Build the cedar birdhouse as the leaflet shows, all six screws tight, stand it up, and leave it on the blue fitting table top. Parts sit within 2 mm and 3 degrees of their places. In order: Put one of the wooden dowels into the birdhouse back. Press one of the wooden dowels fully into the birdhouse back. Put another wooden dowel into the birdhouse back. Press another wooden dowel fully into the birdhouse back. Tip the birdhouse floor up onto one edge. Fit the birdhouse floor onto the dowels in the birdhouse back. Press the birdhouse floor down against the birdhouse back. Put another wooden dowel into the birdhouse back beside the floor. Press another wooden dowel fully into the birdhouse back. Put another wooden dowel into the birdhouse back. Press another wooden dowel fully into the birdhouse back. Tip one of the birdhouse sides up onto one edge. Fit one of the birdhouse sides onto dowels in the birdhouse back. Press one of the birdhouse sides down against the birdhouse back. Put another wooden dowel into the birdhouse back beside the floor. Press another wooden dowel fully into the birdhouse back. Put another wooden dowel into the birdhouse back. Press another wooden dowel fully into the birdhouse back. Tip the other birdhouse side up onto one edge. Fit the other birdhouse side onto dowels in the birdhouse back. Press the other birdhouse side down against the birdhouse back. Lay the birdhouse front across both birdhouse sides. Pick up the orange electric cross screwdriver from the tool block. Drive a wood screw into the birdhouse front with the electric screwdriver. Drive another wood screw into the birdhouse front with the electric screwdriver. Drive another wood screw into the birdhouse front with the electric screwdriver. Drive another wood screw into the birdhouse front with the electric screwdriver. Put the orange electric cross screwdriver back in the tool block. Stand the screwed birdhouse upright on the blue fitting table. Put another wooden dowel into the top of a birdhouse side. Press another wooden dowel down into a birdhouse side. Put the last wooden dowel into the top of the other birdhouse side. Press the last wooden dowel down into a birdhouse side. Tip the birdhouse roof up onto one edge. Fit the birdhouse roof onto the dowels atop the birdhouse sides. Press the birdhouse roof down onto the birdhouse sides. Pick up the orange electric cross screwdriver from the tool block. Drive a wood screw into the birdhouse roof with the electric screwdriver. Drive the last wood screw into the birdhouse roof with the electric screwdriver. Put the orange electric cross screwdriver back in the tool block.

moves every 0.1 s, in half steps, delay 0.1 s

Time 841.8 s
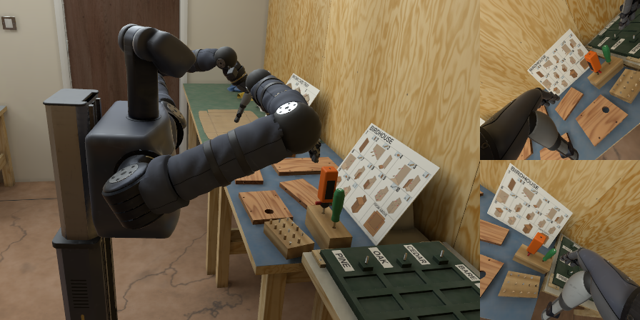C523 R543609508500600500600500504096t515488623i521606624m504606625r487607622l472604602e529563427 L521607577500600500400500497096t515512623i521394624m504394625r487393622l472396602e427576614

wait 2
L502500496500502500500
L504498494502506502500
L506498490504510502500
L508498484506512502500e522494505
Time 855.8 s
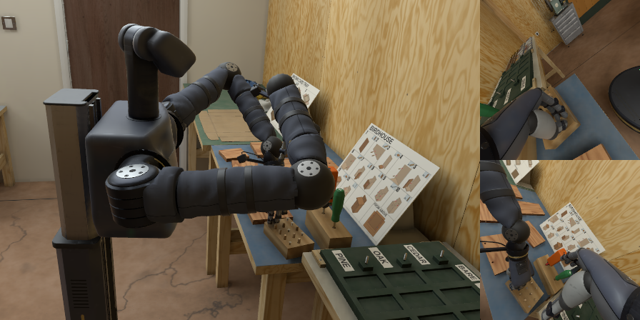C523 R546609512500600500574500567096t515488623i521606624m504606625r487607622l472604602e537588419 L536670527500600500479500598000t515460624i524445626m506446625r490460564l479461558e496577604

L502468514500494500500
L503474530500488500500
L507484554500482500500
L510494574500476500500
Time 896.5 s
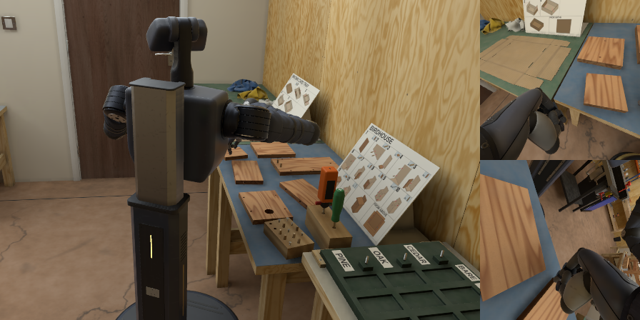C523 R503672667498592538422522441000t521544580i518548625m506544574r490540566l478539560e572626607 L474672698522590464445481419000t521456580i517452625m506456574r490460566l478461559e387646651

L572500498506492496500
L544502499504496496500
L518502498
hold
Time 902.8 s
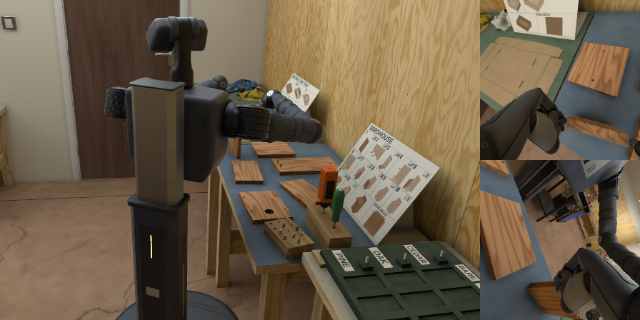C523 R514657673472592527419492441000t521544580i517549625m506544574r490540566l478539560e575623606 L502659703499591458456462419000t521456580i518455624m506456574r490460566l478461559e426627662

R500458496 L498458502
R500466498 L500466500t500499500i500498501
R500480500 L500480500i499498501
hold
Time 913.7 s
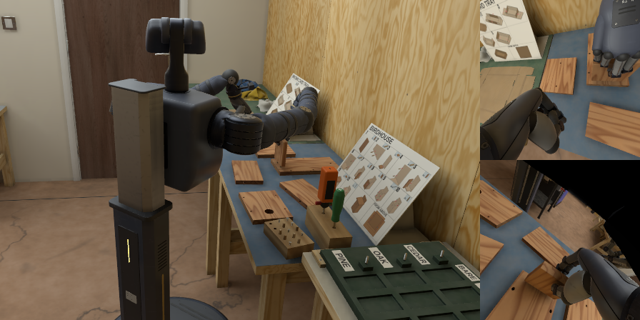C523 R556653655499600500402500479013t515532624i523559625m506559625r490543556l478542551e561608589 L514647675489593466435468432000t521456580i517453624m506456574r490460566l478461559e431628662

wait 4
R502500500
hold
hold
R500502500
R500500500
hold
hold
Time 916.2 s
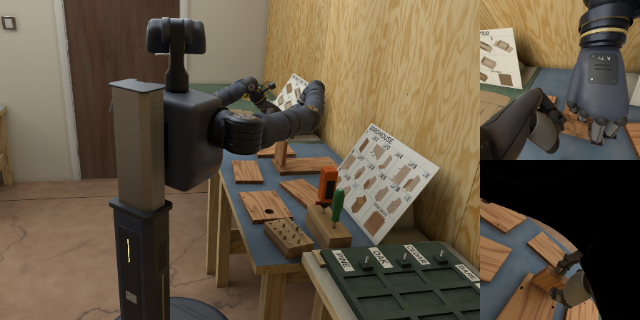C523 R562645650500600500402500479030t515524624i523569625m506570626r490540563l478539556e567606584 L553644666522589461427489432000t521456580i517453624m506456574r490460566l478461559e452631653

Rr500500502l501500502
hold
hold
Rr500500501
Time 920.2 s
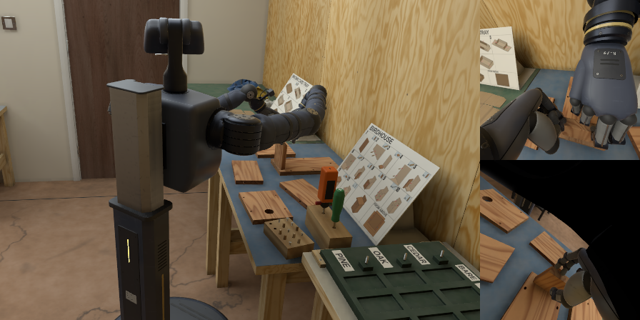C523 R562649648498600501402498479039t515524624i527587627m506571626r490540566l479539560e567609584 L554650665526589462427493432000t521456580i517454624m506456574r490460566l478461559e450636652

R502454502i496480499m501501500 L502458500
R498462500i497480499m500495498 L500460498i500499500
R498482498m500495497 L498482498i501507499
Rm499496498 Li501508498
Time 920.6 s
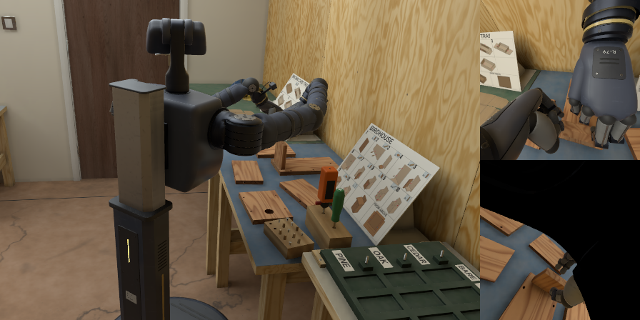C523 R563642649499600500402499478035t515524624i524574626m507574627r490540566l479539560e567604584 L554643665525589462427491432000t521456580i515440628m506456574r490460566l478461559e452631653

Li501509498
Rm500499500
hold
hold
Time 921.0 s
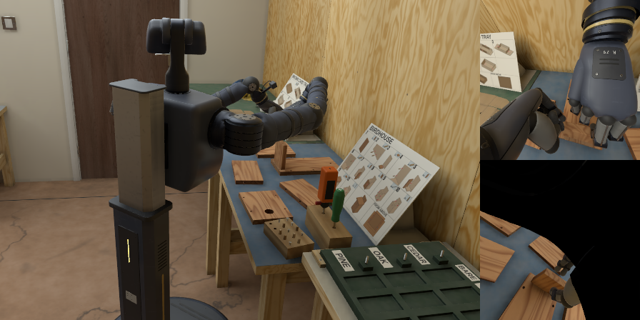C523 R563641649499600500402499478030t515524624i524570625m506570625r490540566l479539560e567604584 L554642665524589462428491432000t521456580i517451625m506456574r490460566l478461559e452631653

hold
hold
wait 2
L498502500
hold
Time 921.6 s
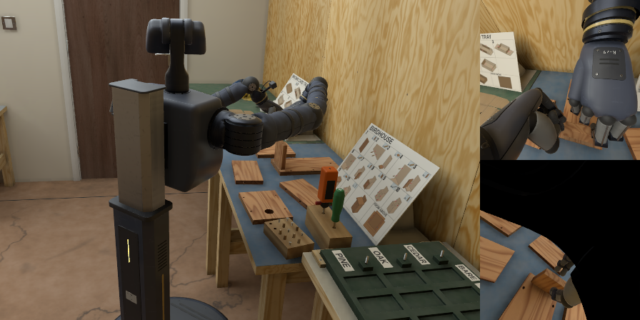C523 R563641649499600500402499478030t515525624i524570625m507569625r490540566l479539560e567604584 L554642665525589462428491432000t521456580i517452625m506456574r490460566l478461559e452631653

hold
hold
R502486490500506500500 L500488500
R507470476500514500500 L500474500
R513454462500522500500 L500458498
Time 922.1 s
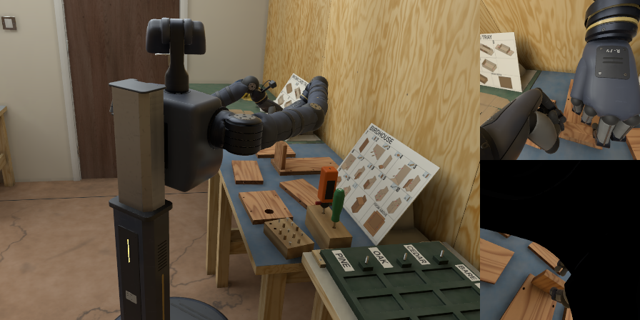C523 R563640648500600500402500481030t515525624i524570625m507569625r490540566l479539560e568604583 L554641666525589462428491432000t521456580i517452625m506456574r490460566l478461559e452631653

R515446454500526500500 L500452496
R515440452500526500500 L500454498
R513442454500526500500 L500466500
R511450462500522502500 L500482500
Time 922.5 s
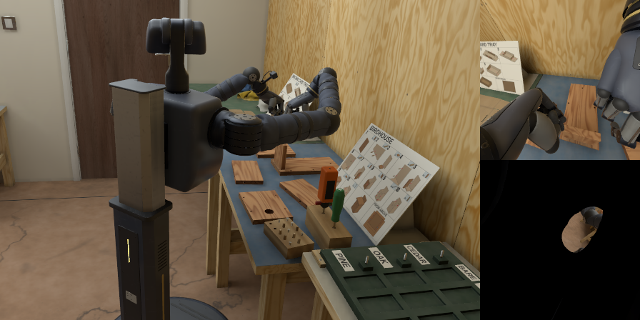C523 R567628638500600501400500499030t515525624i524570625m507569625r490540566l479539560e578603571 L554632665525589462428491432000t521456580i517452625m506456574r490460566l478461559e454626654

R509464472500518502500e523488463 L500494500
R504480486
hold
hold
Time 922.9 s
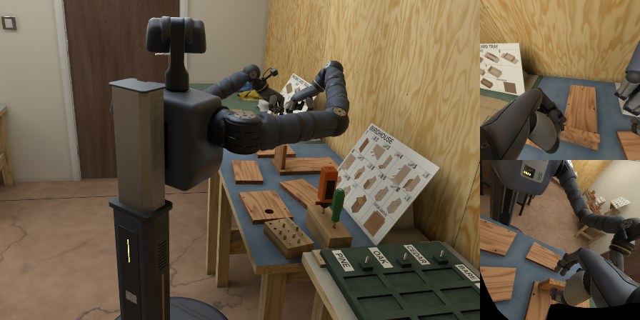C523 R568621633500600501400499510030t515525624i524570625m507569625r490540566l479539560e583600562 L554630665525589462428491432000t521456580i517452625m506456574r490460566l478461559e454624654

hold
hold
R500500498 B499500495
B498500487
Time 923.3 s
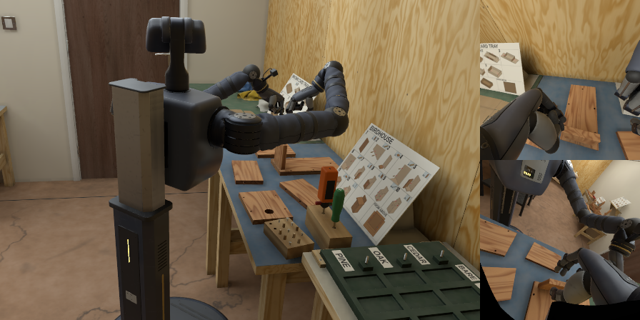C523 R568621633499600501400499510030t515525624i524570625m507569625r490540566l479539560e583601563 L554630665525589462428491432000t521456580i517452625m506456574r490460566l478461559e454624654

B496500477
R502500496 L502500496 B495500467
B493500458
R502500496 L502500496500502500500 B492500449
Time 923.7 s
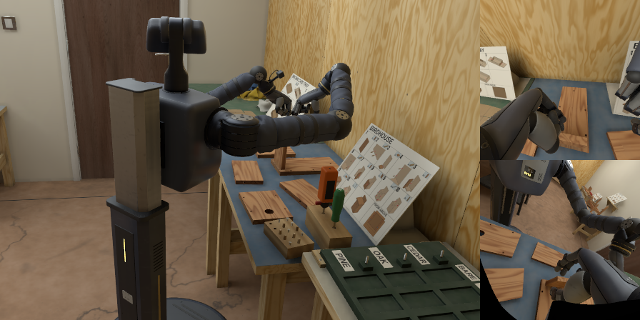C523 R574621623499600500401499517030t515525624i524570625m507569625r490540566l479539560e583601554 L562630656522589460423491437000t521456580i517452625m506456574r490460566l478461559e460624653

B490501442
L500498496 B489501435
L500498496 B488501430
R500500496500502500500 B488501426
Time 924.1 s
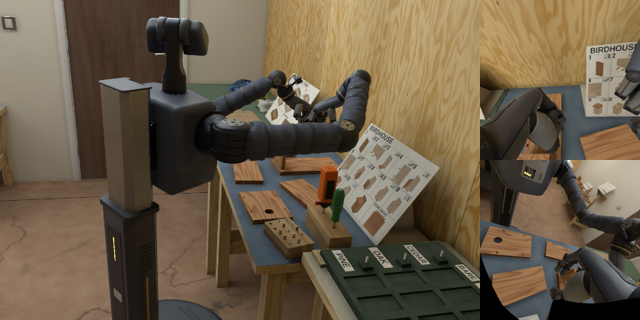C523 R584621597499600501406499534030t515525624i524570625m507569625r490540566l479539560e581601528 L578630631514589457412491453000t521456580i517452625m506456574r490460566l478461559e476624647

R500500498 B487501422
B486501418
B486501416
L498498498 B486501416
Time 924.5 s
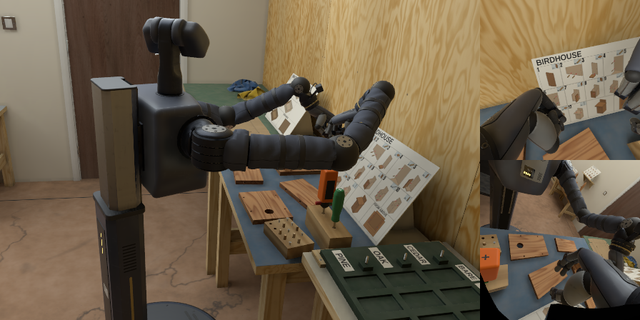C523 R590622560499600501417499556030t515525624i524570625m507569625r490540566l479539560e572601495 L593630595503589455404491474000t521456580i517452625m506456574r490460566l478461559e497624634

B486501417
B487501418
B487501421
B488501425
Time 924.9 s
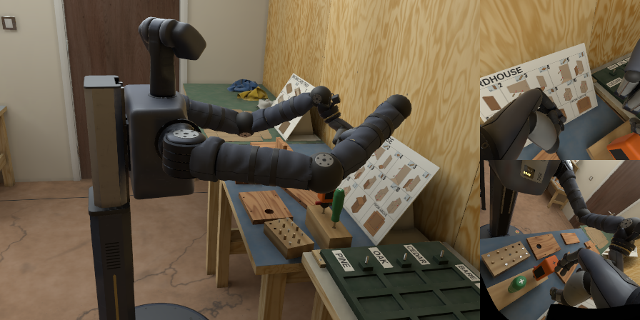C523 R587621522500600501433499574030t515525624i524570625m507569625r490540566l479539560e554601463 L598630555492589455400491498000t521456580i517452625m506456574r490460566l478461559e515624616

B488501431
B489501437
L500500504 B491501444
B492501452
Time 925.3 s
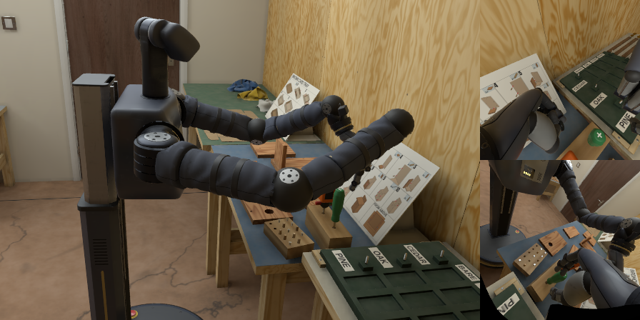C523 R578621492500600501449499586030t515525624i524570625m507569625r490540566l479539560e532601440 L595630522484589458402491518000t521456580i517452625m506456574r490460566l478461559e526624598

R502500504 B493501460
B495501470
L500500504 B497500479
B498500488
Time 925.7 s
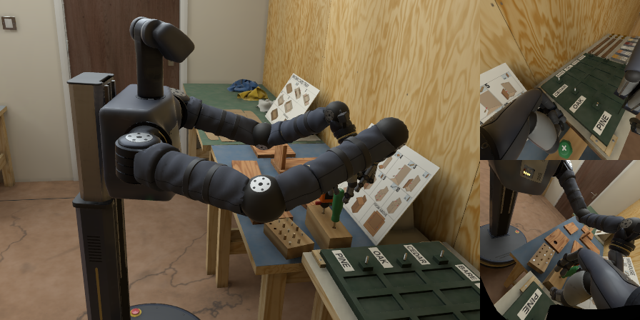C523 R570621476500600501459499591030t515525624i524570625m507569625r490540566l479539560e518601428 L591630505479589460405491529000t521456580i517452625m506456574r490460566l478461559e531624586

R502500504498498500500
R500500504 L500500502
hold
hold
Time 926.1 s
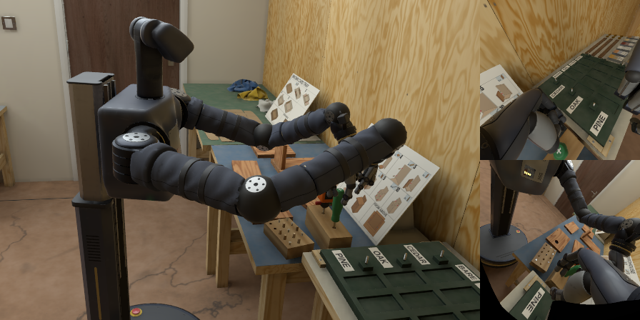C523 R569621475500600500459500591030t515525624i524570625m507569625r490540566l479539560e515600427 L590630503479589460405491530000t521456580i517452625m506456574r490460566l478461559e532624584

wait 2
Lt500500506i499493502m500501503
Lt498507527i500475505m499497521
Lt496530542i502462504m499478541
Lt495548536i506455499m500452546
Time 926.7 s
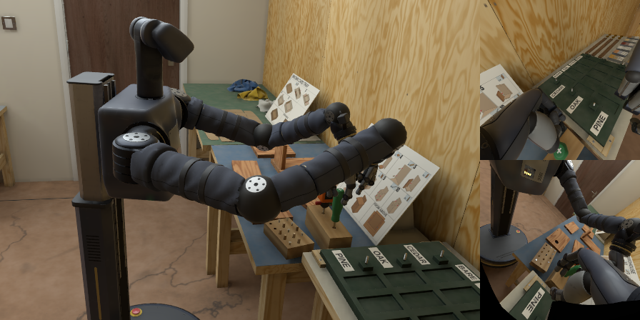C523 R569621475500600500459500591030t515525624i524570625m507569625r490540566l479539560e515601427 L590630503479589460405491530000t521456589i516443627m505457580r490460566l478461559e531624584

Lt496549516i505467496m501449529l501500500
Lt498530501i504480495m501462509
Lt499513497i503491497m501478500
Li502496499
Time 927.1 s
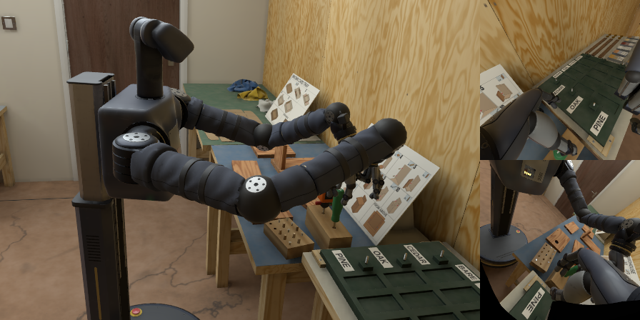C523 R569621475500600500459500591030t515525624i524570625m507569625r490540566l479539560e515601427 L590630503479589460405491530091t515508624i522398625m506405626r490460566l479461559e531624584

hold
Lt500495501i500501500m500503500
L488486506504502498500t500484502i500512501m500512500
L472468511508504494500t500483501i500514501m500512500
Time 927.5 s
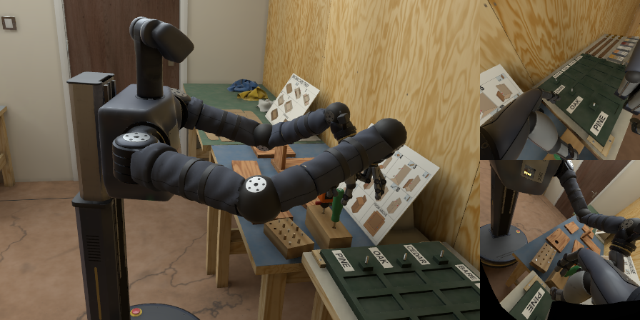C523 R569621475500600500459500591030t515525624i524570625m507569625r490540566l479539560e515601427 L590630503479589460405491530096t515511623i524395625m506394625r490460566l479461559e531624584

L450454519516508488500t500487500i500511500m500512500
L433454526522510485500t500489500i500510500m500512500
L421466530524512483500t500485500i500511500m500512500e505468544
L415484532526514483500t500484500i500511500m500512500e503468552
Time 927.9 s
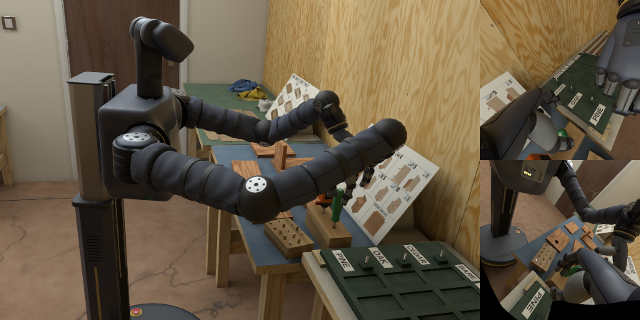C523 R569621475500600500459500591030t515525624i524570625m507569625r490540566l479539560e515601427 L581623507484594471406495534066t515492624i524411626m506410625r490460566l479461559e532621588

L419512530524514487500i500511500m500512500
L427538524522512489500t500491500i500512500m500512500
L444566517516508492500t500492500i500513500m500512500
L456586509512506494500t500500499i500503499m500502499
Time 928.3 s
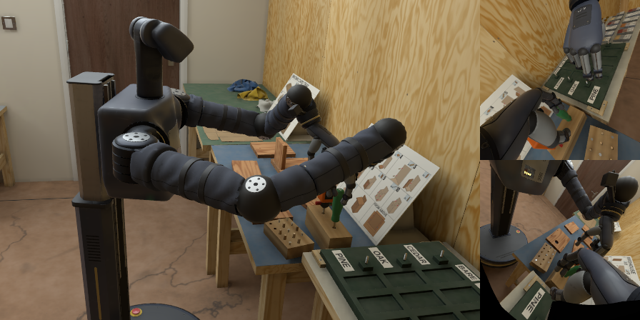C523 R569621475500600500459500591030t515525624i524570625m507569625r490540566l479539560e515601427 L565624514494599488409499542035t515477624i524426626m506426625r490460566l479461559e532619597

L466600507508504496500t501484495i499509497m500509497r500499498l500499499
L474604507506504496500t500498500i500504500m500505500r500499500l500499500
L482604510506504496500t501486496i499509498m500508498r500500499l500500499
L488602510506504496500t503474489i498515495m499513495r500500497l500500498
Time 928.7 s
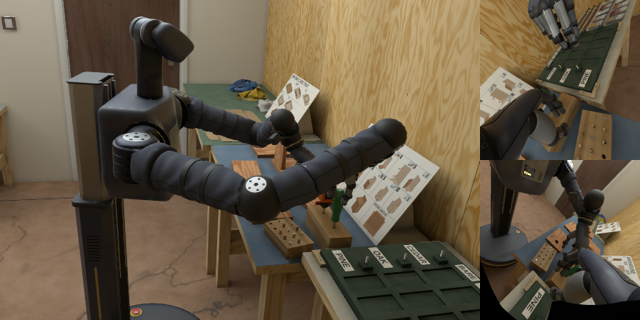C523 R569621475500600500459500591030t515525624i524570625m507569625r490540566l479539560e515601427 L557644516497600495410500545014t516465622i523437624m506436624r490459565l478461559e527630602

L494588508506502496500t500503501i500499500m500499500r500500501l500500501
L496568508506502498500t500498500i500501500m500503500r500500499l501500500
L498540506t499517506i502493503m501493504r500500502l501500502
Lr500500501
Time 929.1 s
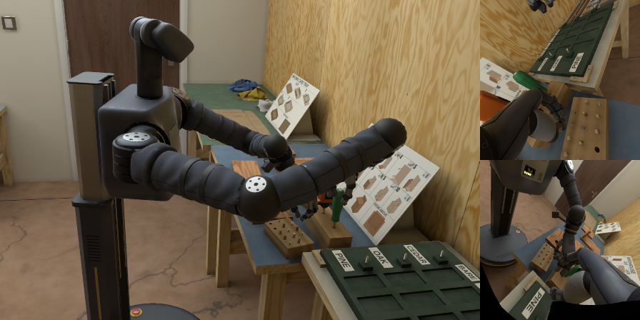C523 R569621475500600500459500591030t515525624i524570625m507569625r490540566l479539560e515600427 L556663518500600500411500546004t516460621i523441624m506440623r490460565l478461559e522639606

Li501495502
Lm500498501r500500501
hold
hold
hold
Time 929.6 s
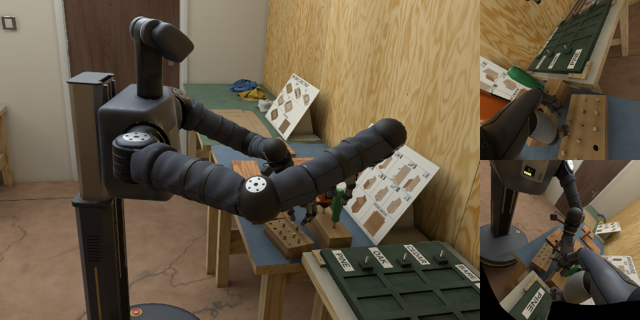C523 R569621475500600500459500591030t515525624i524570625m507569625r490540566l479539560e515601427 L555665518500600500412500547019t515470624i524436626m506436625r490460566l479461560e522640607

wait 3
L500498498
hold
L500500500
hold
hold
L500506500500500498500
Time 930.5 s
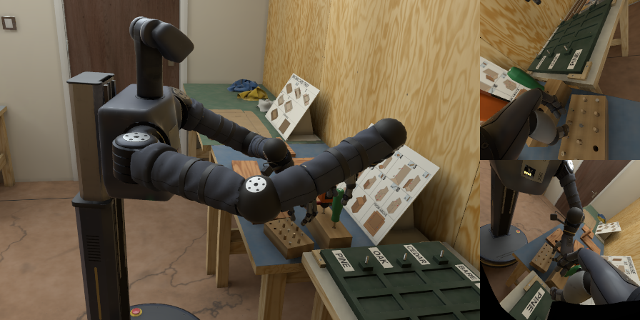C523 R569621475500600500459500591030t515525624i524570625m507569625r490540566l479539560e515601427 L556665518500600500412500547019t515470624i524436626m506436625r490460566l479461560e522640606

L498512500
L498520502
L500524502
L500522500
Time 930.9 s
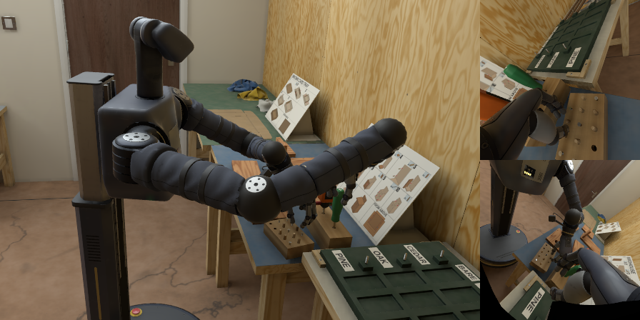C523 R569621475500600500459500591030t515525624i524570625m507569625r490540566l479539560e515601427 L555668518500600500412500547019t515470624i524436626m506436625r490460566l479461560e521641607

L500518500
L500512500
hold
hold
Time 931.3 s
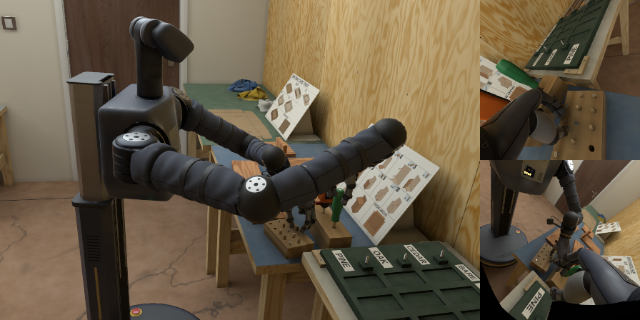C523 R569621475500600500459500591030t515525624i524570625m507569625r490540566l479539560e515601427 L555671518501600500412500547019t515470624i524436626m506436625r490460566l479461560e520643607

Lt500497500i500503500m500503500
Lt500495500i500506500m500505500
Lt500495500i500506500m500506500
Lt500495500i500506500m500506500
Lt500496500i500506500m500506500
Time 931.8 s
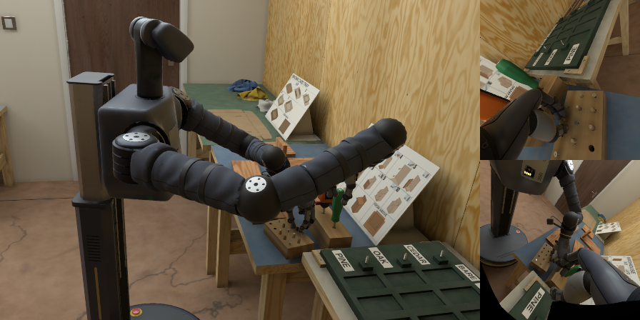C523 R569621475500600500459500591030t515525624i524570625m507569625r490540566l479539560e515601427 L555671518500600500412500547009t515466624i524442626m506442626r490460566l479461560e520643607

Lt500496500i500507500m500506500
Lt500495500m500505499
Lt500497499i499503498m500501499r500500499
Lr500500498l500500498
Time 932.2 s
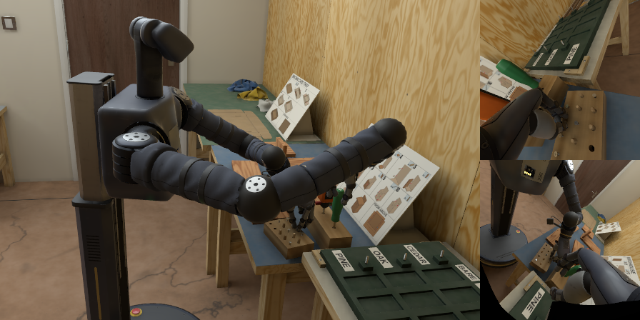C523 R569621475500600500459500591030t515525624i524570625m507569625r490540566l479539560e515601427 L555671518501600500412500547000t515462625i524447627m506448625r490460566l479461560e520643607

L500496500r500500497
L500488500l500500498
L500476500
L498470500
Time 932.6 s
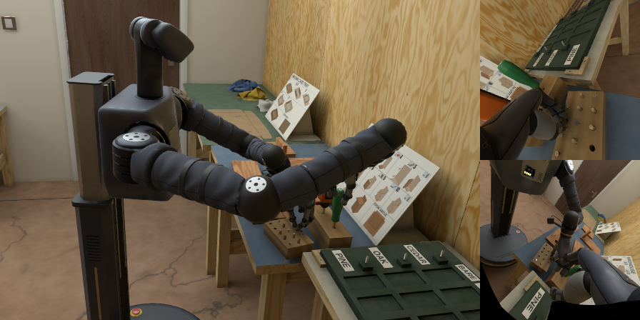C523 R569621475500600500459500591030t515525624i524570625m507569625r490540566l479539560e515601427 L555669518500600500412500547000t515462624i524446625m506447625r490460563l479461557e520642607

L500462510
L501456524500502500500
L503450550500504500500
L502446572500504500500
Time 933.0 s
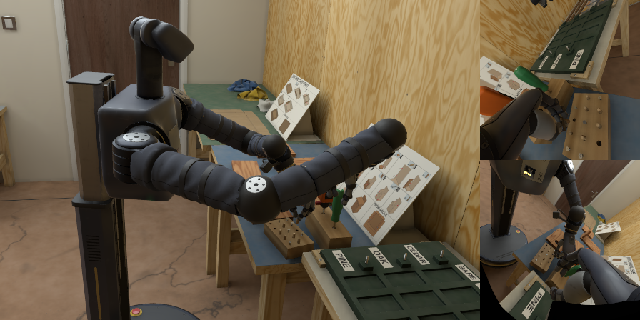C523 R569621475500600500459500591030t515525624i524570625m507569625r490540566l479539560e515601427 L555661521501600500412500547000t515462624i524446625m506447625r490460563l479461557e521639608

L504446586500506500500
L504446590500506500500
L504446592500506500500
L504446592500506500500
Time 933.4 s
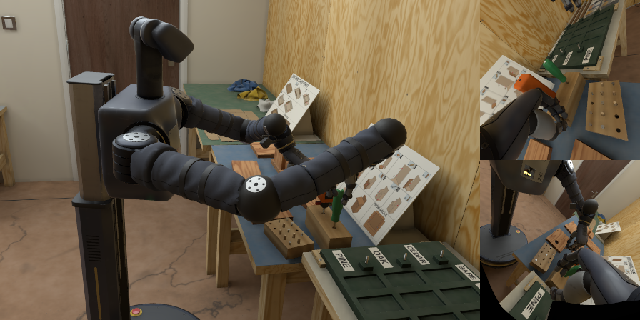C523 R569621475500600500459500591030t515525624i524570625m507569625r490540566l479539560e515601427 L556650540501600500414501551000t515462624i524446625m506447625r490460563l479461557e517633623

L504454594500506502500
L504464596500506502500
L504478600500506500500
L504488604502508500500
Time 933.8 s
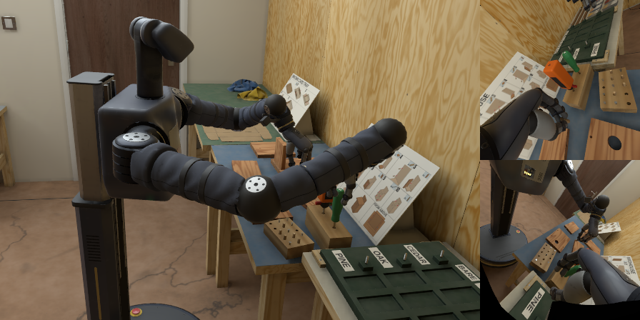C523 R569621475500600500459500591030t515525624i524570625m507569625r490540566l479539560e515601427 L557641560501600499416501555000t515462624i524446625m506447625r490460563l479461557e508627639

L504496606502508500500e422468572
L504498606500506500500
L503500608500506502500
L506500606500508502500
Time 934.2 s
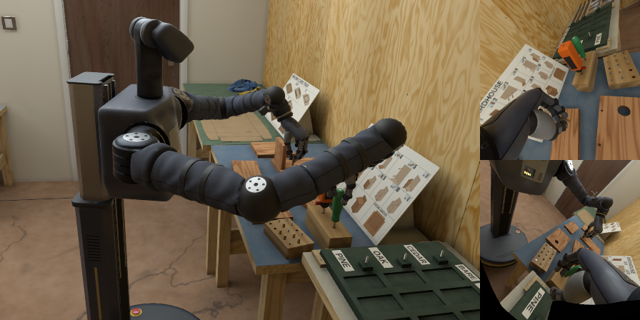C523 R569621475500600500459500591030t515525624i524570625m507569625r490540566l479539560e515601427 L558640582501600500419501559000t515462624i524446625m506447625r490460563l479461557e492620654

L506500606500508500500
L504500606500506500500
L504500606500506500500
L504500606502506500500
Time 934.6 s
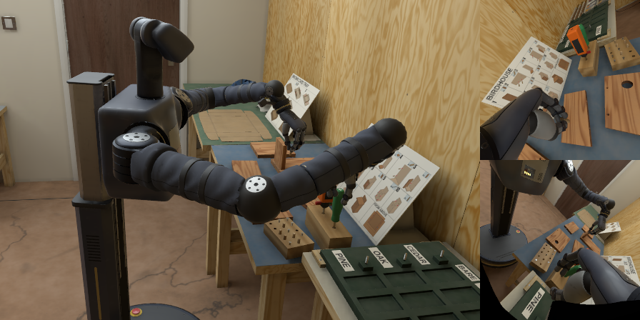C523 R569621475500600500459500591030t515525624i524570625m507569625r490540566l479539560e515601427 L559640605501600499422501563000t515462624i524446625m506447625r490460563l479461557e477613662

L506500606502508500500
L506500606500508500500
L504500606500506500500
L504502606502506500500
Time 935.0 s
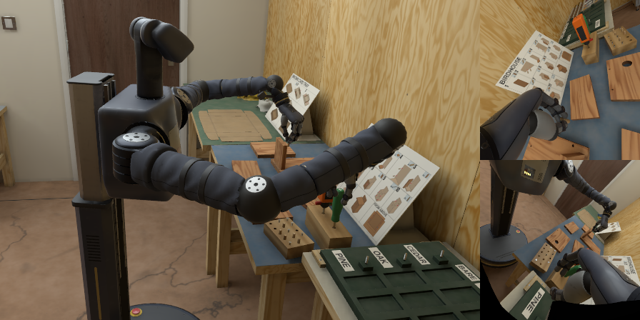C523 R569621475500600500459500591030t515525624i524570625m507569625r490540566l479539560e515601427 L560640628501600499426501567000t515462624i524446625m506447625r490460563l479461557e468607665

L504500606502508500500
L506500606500508500500
L506502604500506500500
L504506600500506502500
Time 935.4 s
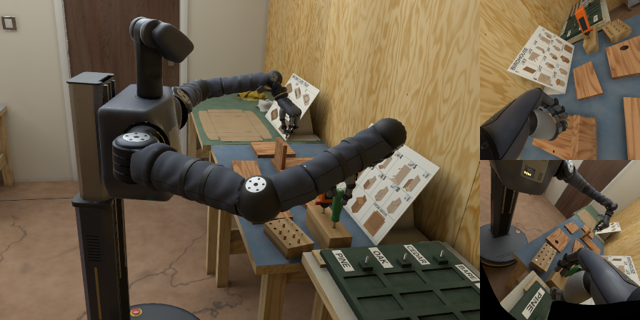C523 R569621475500600500459500591030t515525624i524570625m507569625r490540566l479539560e515601427 L560640651501600499429501571000t515462624i524446625m506447625r490460563l479461557e468606665

L502520586502506502500
L502538566502504500500
L503560544502504500500
L501576526e504514496
